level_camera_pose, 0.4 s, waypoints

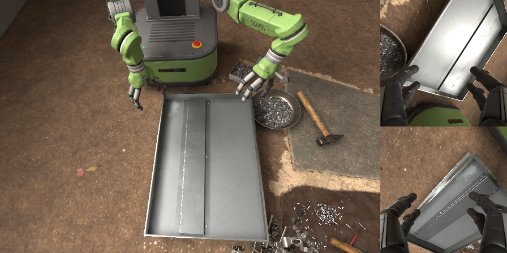R -212 686 535, 7 99 -12, 76 2 65, 100, tips 18 -59 147, 18 57 147, -18 57 147, -18 -57 147. L 188 670 521, -37 90 -23, -76 -44 -48, 99, tips 18 59 147, 18 -56 147, -18 -56 147, -18 56 147. Camera 951, -6 87 50, 100 7 0
R447671384507599488576502565100t500500500i500500500m500500500r500500500 L547668380463590477424456452099t500500500i500500500m500500500r500500500

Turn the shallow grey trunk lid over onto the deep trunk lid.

R443668376511598486556506583088t500505500i500494500m500494500r500506500 L555666372455581463445442439087t500494500i500506500m500506500r500494500
